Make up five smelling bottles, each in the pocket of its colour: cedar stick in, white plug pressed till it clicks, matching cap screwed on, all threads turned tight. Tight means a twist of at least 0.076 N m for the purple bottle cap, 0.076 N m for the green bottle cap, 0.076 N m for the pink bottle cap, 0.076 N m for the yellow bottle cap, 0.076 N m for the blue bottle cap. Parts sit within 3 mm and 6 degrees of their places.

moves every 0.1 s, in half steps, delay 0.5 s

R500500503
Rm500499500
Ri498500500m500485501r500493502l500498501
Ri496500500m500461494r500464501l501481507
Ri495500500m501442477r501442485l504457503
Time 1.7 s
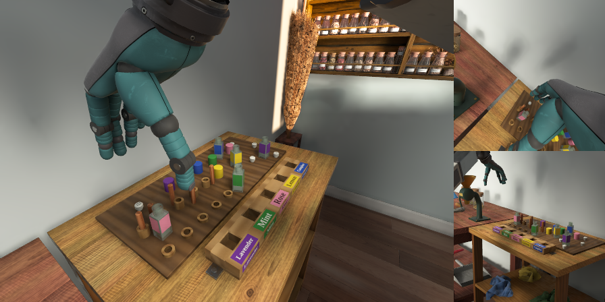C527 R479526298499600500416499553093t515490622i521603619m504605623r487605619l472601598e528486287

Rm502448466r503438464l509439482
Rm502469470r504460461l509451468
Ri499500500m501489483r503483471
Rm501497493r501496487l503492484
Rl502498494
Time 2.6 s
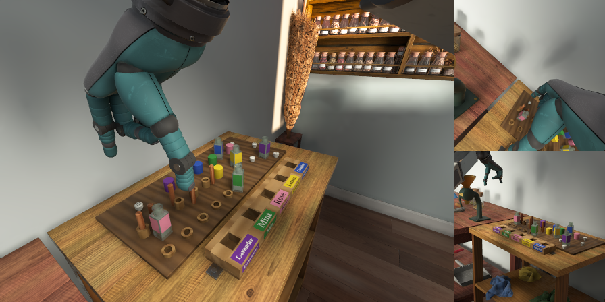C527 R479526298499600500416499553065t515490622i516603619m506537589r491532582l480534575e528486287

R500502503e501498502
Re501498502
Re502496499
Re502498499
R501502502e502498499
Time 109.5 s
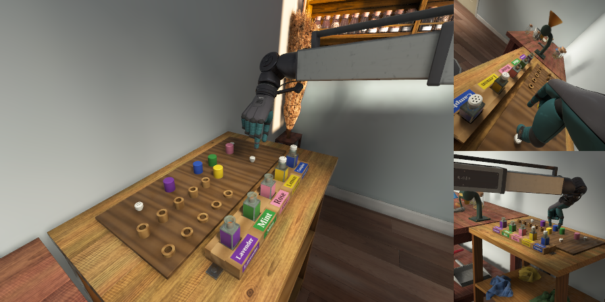C527 R526568399501600500438501421021t515520622i515575623m507536584r491532578l482532569e555515404

R500504500
hold
hold
hold
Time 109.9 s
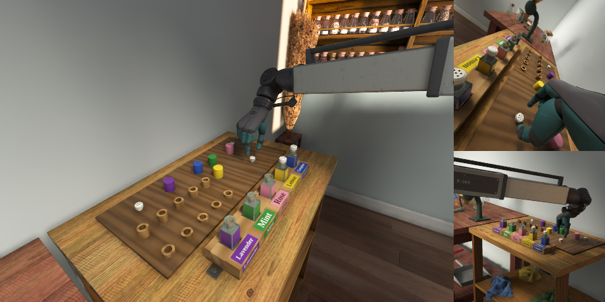C527 R523579405500600499425500434021t515520622i515575623m506536586r491532578l482532570e557525408

R500508500t500503500i500497500
R500518500502500499500t500506500i500495500
R500522500i500495500
R500522500t500505500i500494500
R500516500t499504500i500494500
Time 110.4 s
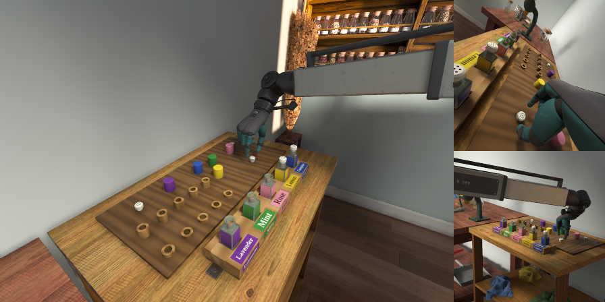C527 R523580405500600500425500434021t515520622i515575623m506536586r491532578l482532570e557525407

R498510501t499504500i500494500
R498506501t500505500i501495500l500500501
Rt500505500i501495500
Rt500505500i500495499
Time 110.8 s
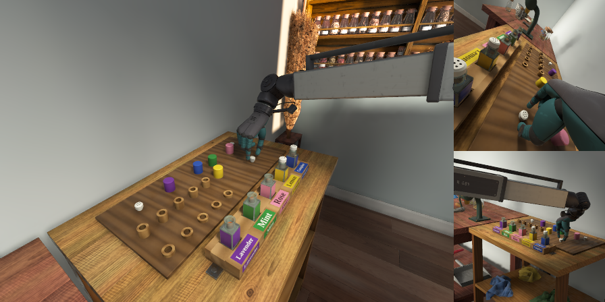C527 R523583405500600500425500434013t515525622i515570623m506536586r491532578l482532570e557529407

R500500500t500503500i500499500
Rt501505498i501496499r500499499
Rt501510496i501491498m500499496r500499496l501499498
Rt502512495i502487497m500498496l501499496
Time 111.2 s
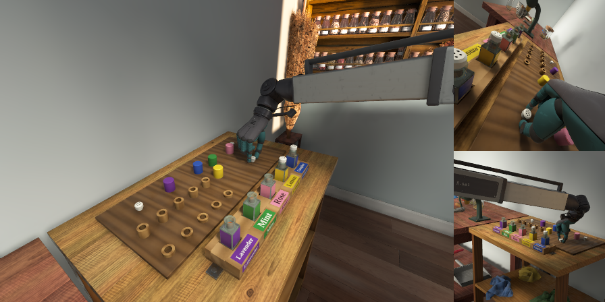C527 R523585405500600500425501434005t515530622i516563622m506536586r491532578l482532570e557530407

Rm500498496r500499496l502499496
Ri502487497m500498496r500499496l502499496
Rt501512496i501489497m501498496r500499496l501500496
Ri501490497m501499496r500499496l501499496
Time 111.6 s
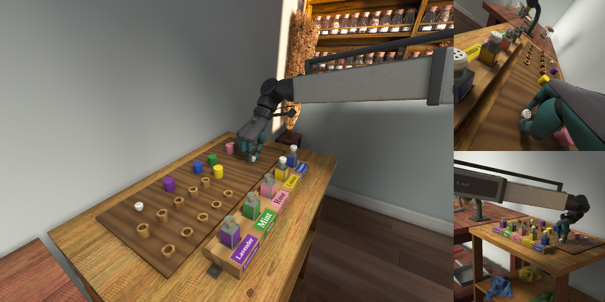C527 R523585405500600500425501434003t515532622i516562622m506536586r491532578l482532570e557530407

Rm500499496r500499496l501499496
R500498500m500499496r500499496l501500496
R501486494500498500500m500499496r500499496
R501472484500494500500t502513496m500499496r500499496
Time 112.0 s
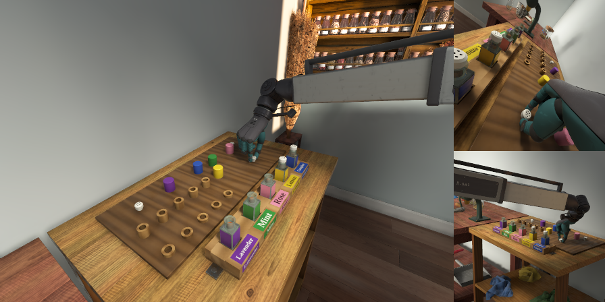C527 R523585405500600500425501434001t515531622i516560622m506534581r491530574l483531565e557530407

R501460457500486500500m500499496r500500496l500501498
R503454429500476500500
R504454410500472500500m500500497r500500496
R504454403497470500500
